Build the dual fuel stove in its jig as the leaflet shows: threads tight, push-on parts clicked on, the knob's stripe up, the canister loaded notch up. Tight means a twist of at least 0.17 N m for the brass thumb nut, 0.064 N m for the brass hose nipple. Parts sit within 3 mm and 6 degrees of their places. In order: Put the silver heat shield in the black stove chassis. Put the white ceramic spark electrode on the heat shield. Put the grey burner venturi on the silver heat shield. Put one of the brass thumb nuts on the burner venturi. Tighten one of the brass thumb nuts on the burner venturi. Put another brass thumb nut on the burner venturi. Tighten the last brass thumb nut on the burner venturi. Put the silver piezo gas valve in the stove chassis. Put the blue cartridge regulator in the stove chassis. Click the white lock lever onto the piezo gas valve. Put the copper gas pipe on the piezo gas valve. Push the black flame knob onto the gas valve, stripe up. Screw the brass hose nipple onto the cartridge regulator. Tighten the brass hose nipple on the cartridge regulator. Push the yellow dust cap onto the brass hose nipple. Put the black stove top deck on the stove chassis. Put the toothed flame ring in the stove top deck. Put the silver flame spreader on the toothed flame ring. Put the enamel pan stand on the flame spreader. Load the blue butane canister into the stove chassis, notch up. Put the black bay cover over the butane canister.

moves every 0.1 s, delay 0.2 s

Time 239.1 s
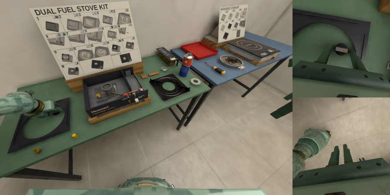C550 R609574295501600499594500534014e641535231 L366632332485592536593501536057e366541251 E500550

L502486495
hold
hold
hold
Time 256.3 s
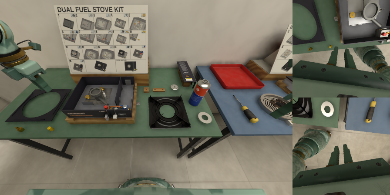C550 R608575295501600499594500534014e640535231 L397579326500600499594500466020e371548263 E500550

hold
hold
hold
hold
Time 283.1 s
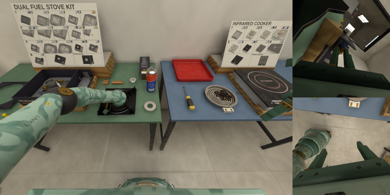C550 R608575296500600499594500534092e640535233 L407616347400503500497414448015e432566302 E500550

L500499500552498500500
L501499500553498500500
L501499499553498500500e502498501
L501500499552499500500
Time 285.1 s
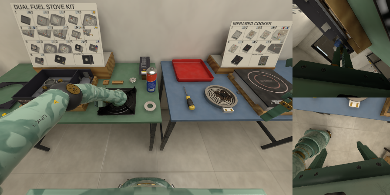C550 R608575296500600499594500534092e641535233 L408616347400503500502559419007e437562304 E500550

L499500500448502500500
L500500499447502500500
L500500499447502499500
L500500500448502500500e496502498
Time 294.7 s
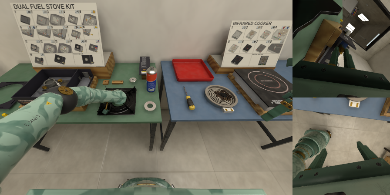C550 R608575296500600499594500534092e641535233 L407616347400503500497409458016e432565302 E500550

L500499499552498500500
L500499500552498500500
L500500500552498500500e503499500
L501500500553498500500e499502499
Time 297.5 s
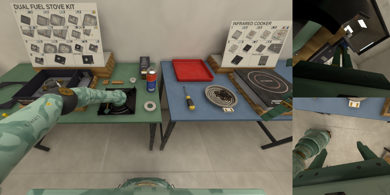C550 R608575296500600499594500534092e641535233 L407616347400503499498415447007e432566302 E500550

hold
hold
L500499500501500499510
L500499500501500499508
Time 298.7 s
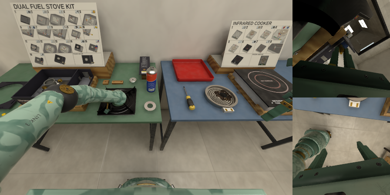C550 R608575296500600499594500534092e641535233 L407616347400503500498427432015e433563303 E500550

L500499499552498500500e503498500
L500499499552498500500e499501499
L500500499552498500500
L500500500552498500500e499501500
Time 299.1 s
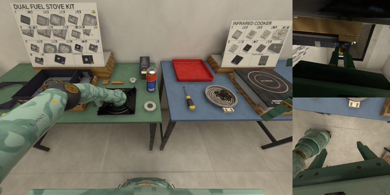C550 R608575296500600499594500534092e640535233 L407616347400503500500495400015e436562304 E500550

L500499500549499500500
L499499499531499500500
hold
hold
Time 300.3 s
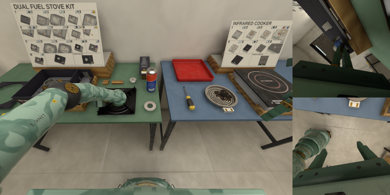C550 R608575296500600499594500534092e641535233 L407616347400503500502564423007e436561304 E500550

L500500499448501499500
L500500500447501499500
L500500500447502500500
L499499500448502500500
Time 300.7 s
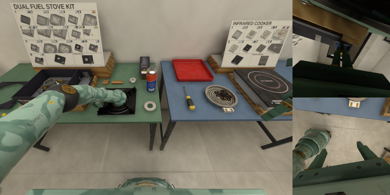C550 R608575296500600499594500534092e641535233 L407616347400503499501502400007e434563303 E500550

L499499500448502499500e497500499
L500499500447502499500e500497501
L500500500447502500500
L500500500458502500500e499501500
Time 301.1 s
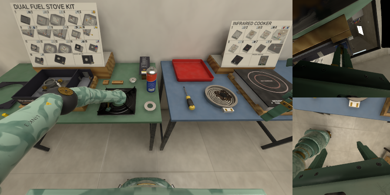C550 R608575296500600499594500534092e641535233 L407616347400504499499433426007e432566302 E500550

L500500500479501499500
hold
hold
L500500500500501499510
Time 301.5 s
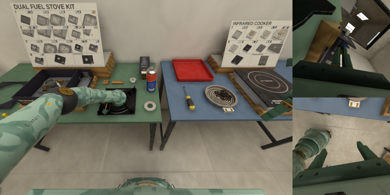C550 R608575296500600499594500534092e641535233 L407616347400503499498406465007e432566302 E500550

L500500500500501499509
L500500500504500500500
L500500499522499500500
L500499499540499500500
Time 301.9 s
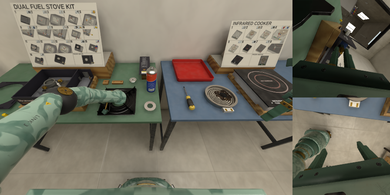C550 R608575296500600499594500534092e641535233 L407616347400503500497406465016e432565302 E500550

L500499500550499500500
L500500500552498500500
L500499500553498500500
L500499499553498500500e503498501
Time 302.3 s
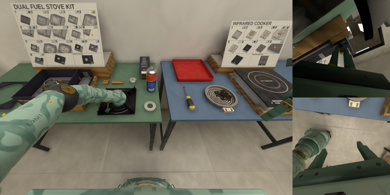C550 R608575296500600499594500534092e641535233 L407616347400503500498440420016e434563303 E500550

L500500499552498500500e499501500
L500500499552498500500
L500499500552499500500e500500501
L501499500549499500500
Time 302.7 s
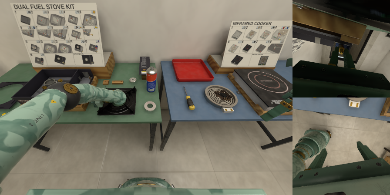C550 R608575296500600499594500534092e641535233 L407616347400503499501512401016e436562304 E500550

L499500499531499500500
L500499500512499500500
hold
hold
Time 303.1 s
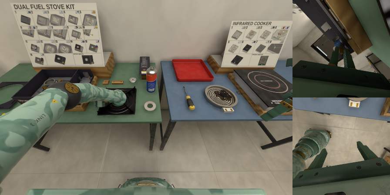C550 R608575296500600499594500534092e641535233 L407616347400503500502563423016e436561304 E500550

L499500499499500500484
hold
L500500499500500500500
hold
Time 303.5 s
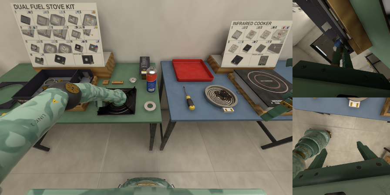C550 R608575296500600499594500534092e641535233 L407616347400503500502563423007e437561304 E500550

L500500499497500500500
L500500500479500500500
L500500500459501499500
L499500500450501499500
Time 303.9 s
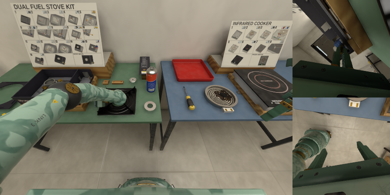C550 R608575296500600499594500534092e641535233 L407616347400503500502559420007e437562304 E500550

L499500499447502499500
L499500499447502499500
L500499500447502499500
L500500500447502500500e497504498
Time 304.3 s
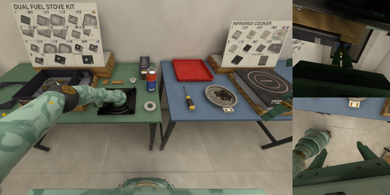C550 R608575296500600499594500534092e640535233 L407616347400503499500491400007e434564303 E500550

L500500500448502500500
L500500500448502500500e499500500
L499499500451502499500
L499500500469501499500
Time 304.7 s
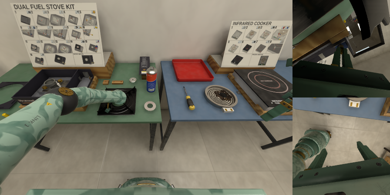C550 R608575296500600499594500534092e640535233 L407616347400503499498424435007e432566302 E500550

L499500500487501499500
hold
hold
L500500500501501500510
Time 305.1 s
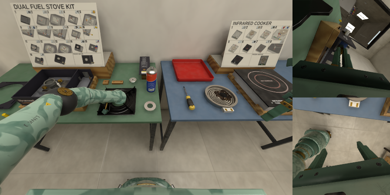C550 R608575296500600499594500534092e640535233 L407616347400503499498406467007e432566302 E500550

L500500500501501500509
hold
L500500500500500499500
L500500500503500499500
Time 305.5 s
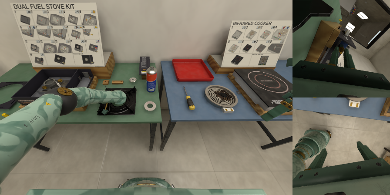C550 R608575296500600499594500534092e641535233 L407616347400503500498406467016e432566302 E500550

L500500499521499500500
L500499499541499500500
L500499500551499500500
L500499500552498500500
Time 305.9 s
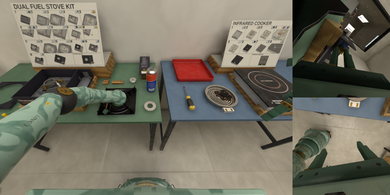C550 R608575296500600499594500534092e641535233 L407616347400503499498414449016e432565302 E500550

L500499500551498500500
L500499500552498500500e506497501
L500500499552498500500
L500500499552498500500e501500500
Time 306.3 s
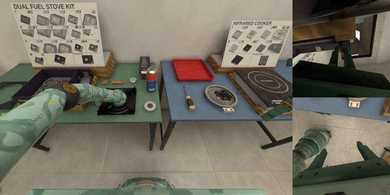C550 R608575296500600499594500534092e641535233 L407616347400503500499472404016e435562304 E500550

L500500500552498500500e498501500
L499500500549498500500
L500499500531499500500
L500499499512500500500
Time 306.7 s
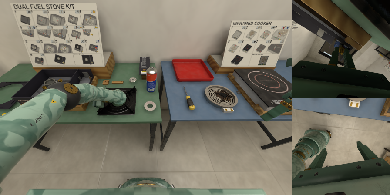C550 R608575296500600499594500534092e641535233 L407616347400504499502546411016e436562304 E500550

hold
hold
L500499500500500500484
hold
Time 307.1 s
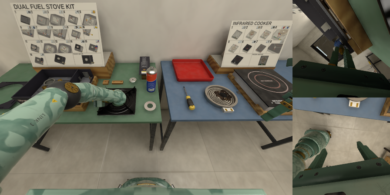C550 R608575296500600499594500534092e641535233 L407616347400503500502562421016e436561304 E500550

hold
L500500499
L500500499496500500500
L500500499478500500500e495506497
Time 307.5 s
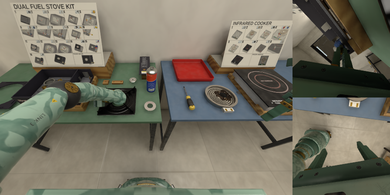C550 R608575296500600499594500534092e641535233 L407616347400503500502562422007e436561304 E500550

L500500499459501500500
L500500500450502500500
L500500500448502499500
L500499500448501499500
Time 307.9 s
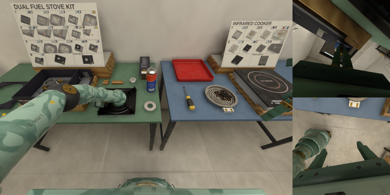C550 R608575296500600499594500534092e641535233 L407616347400503500501527404007e435563303 E500550

L500499500447502500500
L500500500447502500500e498502499
L500500500448502499500
L500499500448502499500e499498501
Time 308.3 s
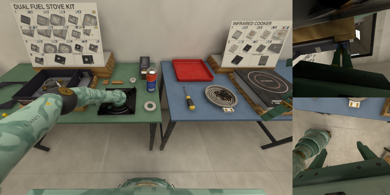C550 R608575296500600499594500534092e641535233 L407616347400503499499452412007e432566302 E500550

L500500500451502499500e501497501
L500500500469501500500
L500500500488501500500
hold
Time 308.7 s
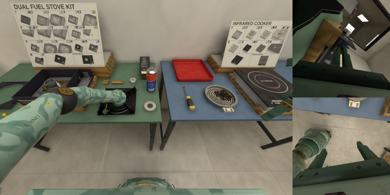C550 R608575296500600499594500534092e641535233 L407616347400503499498406465007e432565302 E500550

hold
L500500500501500499510
L500500500500500499508
hold
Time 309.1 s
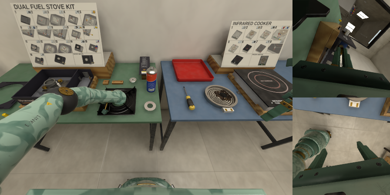C550 R608575296500600499594500534092e641535233 L407616347400503499498405469012e432565302 E500550

hold
L500499500504500500500
L500499500522500500500
L500499499540499500500
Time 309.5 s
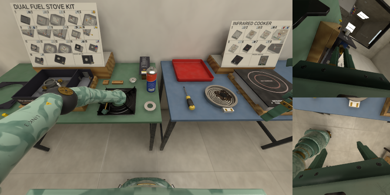C550 R608575296500600499594500534092e641535233 L407616347400504499497405469015e432565302 E500550

L500500499549498500500
L500500499552498500500
L500499500552498500500
L500499500552498500500e504498501
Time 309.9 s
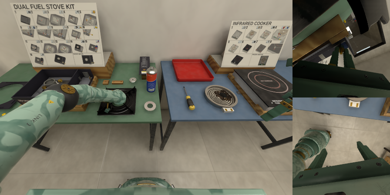C550 R608575296500600499594500534092e641535233 L406616347400504499498437422015e434563303 E500550

L500499500551498501500e500502499
L500500499552498501500
L500500499552499500500e499501501
L501499500548499500500
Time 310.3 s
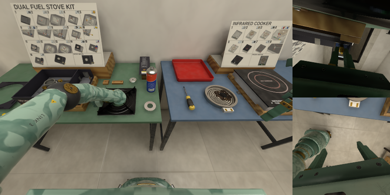C550 R608575296500600499594500534092e641535233 L407616347400503499501507400015e436562304 E500550

L499500499531499500500
Le499501500
hold
hold
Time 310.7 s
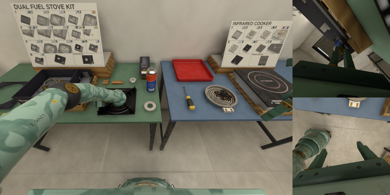C550 R608575296500600499594500534092e641535233 L407616347400503500502560420015e436561304 E500550

L500499500500500500485
hold
hold
hold
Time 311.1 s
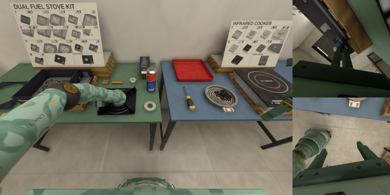C550 R608575296500600499594500534092e641535233 L406616347400503500502560420007e435562304 E500550

L500500499496500500500
L500500499479500500500
L500500499459501499500
L500500499450501499500
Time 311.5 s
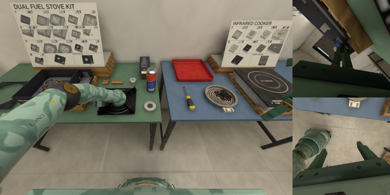C550 R608575296500600499594500534092e641535233 L407616347400503500502555416007e436562304 E500550

L500500499448501499500
L500500500447502500500
L500500500447502499500
L500500500448502499500e498501499
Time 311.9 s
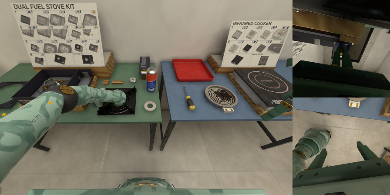C550 R608575296500600499594500534092e641535233 L407616347400503499500486401007e433564303 E500550

L500499500447502499500e501497501
L500500500447502499500
L500500500450502499500e499500500
L500500500469502500500
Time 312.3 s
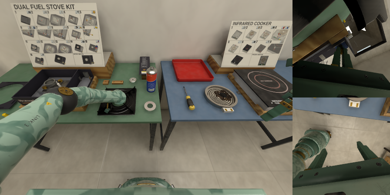C550 R608575296500600499594500534092e641535233 L406616347400503499498421438007e432565302 E500550

L500500500488501499500
hold
hold
L501500500500500500510
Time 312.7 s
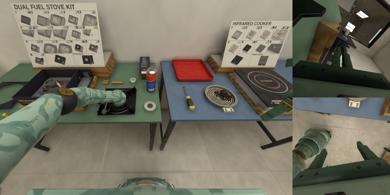C550 R608575296500600499594500534092e641535233 L406616347400503499497404472007e432566302 E500550

L501500500500500500509
L500500500500501499500
hold
L499499499503500500500
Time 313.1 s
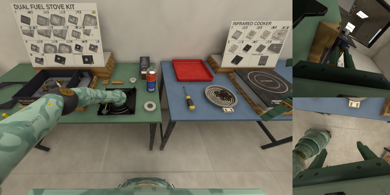C550 R608575296500600499594500534092e641535233 L407616347400503499498404472016e433566302 E500550

L500500499521499500500
L501500500540499500500
L500499500550499500500
L500499499551498500500
